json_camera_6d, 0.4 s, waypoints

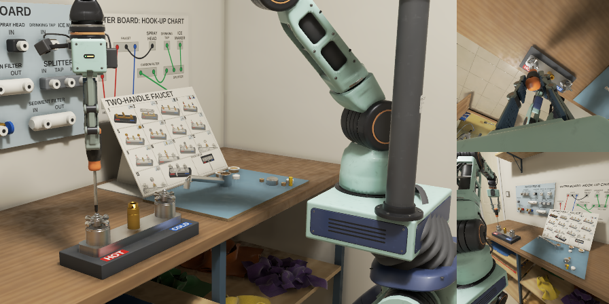R -258 -30 1093, -1 98 22, -26 -21 94, 31. Base. Camera 467, 1 -98 -21
{"arm": {"position": [-0.258, -0.030, 1.093], "rotation": [-0.966, 0.048, -0.253, -0.257, -0.212, 0.943], "gripper": 0.031}, "base": [0.000, 0.000, 0.000]}

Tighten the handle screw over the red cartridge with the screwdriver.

{"arm": {"position": [-0.257, -0.030, 1.091], "rotation": [-0.443, 0.193, -0.875, -0.896, -0.101, 0.432], "gripper": 0.000}, "base": [0.000, 0.000, 0.000]}
